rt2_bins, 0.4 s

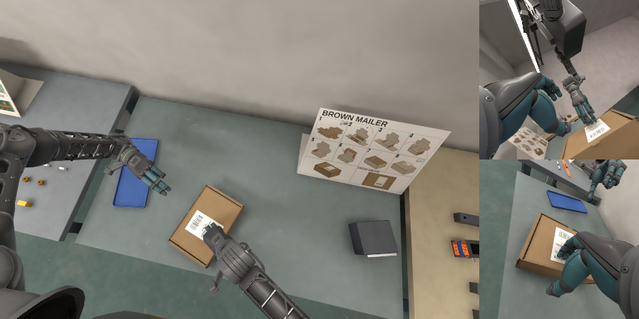R 197 93 884, -5 -15 -99, 35 92 -15, 67, tips 15 4 125, 21 85 126, 4 88 125, -13 90 122. L 273 323 983, -13 -84 -52, 13 51 -85, 60, tips 15 -9 124, 24 -84 125, 6 -84 126, -10 -41 66. Base. Head 26 69. Camera 210 24 1717, 33 16 -93, 44 -90 0

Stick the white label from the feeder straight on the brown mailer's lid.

0 116 114 162 128 128 128 58 128 128 128 128 126 128 129 129 128 128 128 128 128 128 128 128 128 128 96 128 128 128 128 128 128 128 128 128 128 128 128 128 128 128 128 128
